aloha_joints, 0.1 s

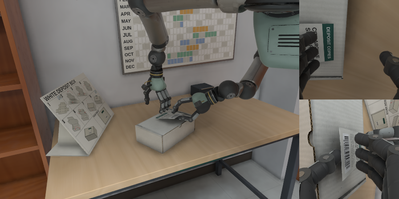R joints 30 41 -100 119 51 -43 46, 450 -34 120, 78 37 -50, 55 -3 84, 17, tips 0 -18 145, 23 17 147, 0 17 147, -23 17 146. L joints 94 -3 -124 72 -56 8 -16, 577 -34 134, 10 -1 -99, 99 -7 10, 90, tips 0 55 145, 23 -52 147, 0 -53 147, -23 -53 146. Torso joints 855. Base. Camera -8 697 511, 61 -71 -35, -77 -63 -6
[1.643, -0.060, -2.160, 1.250, -0.985, 0.147, -0.275, 0.71, 0.000, 0.055, 0.145, 0.023, -0.052, 0.147, 0.000, -0.053, 0.147, -0.023, -0.053, 0.146, 0.525, 0.717, -1.748, 2.076, 0.887, -0.752, 0.802, 0.14, 0.000, -0.018, 0.145, 0.023, 0.017, 0.147, 0.000, 0.017, 0.147, -0.023, 0.017, 0.146, 0.855, 0.000, 0.000, 0.000]

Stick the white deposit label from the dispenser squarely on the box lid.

[1.612, -0.093, -2.180, 1.155, -0.979, 0.194, -0.319, 0.71, 0.000, 0.055, 0.145, 0.023, -0.052, 0.146, 0.000, -0.052, 0.147, -0.023, -0.053, 0.147, 0.525, 0.717, -1.748, 2.076, 0.886, -0.752, 0.804, 0.14, 0.000, -0.018, 0.144, 0.023, 0.017, 0.147, 0.000, 0.016, 0.147, -0.023, 0.017, 0.146, 0.855, 0.000, 0.000, 0.000]
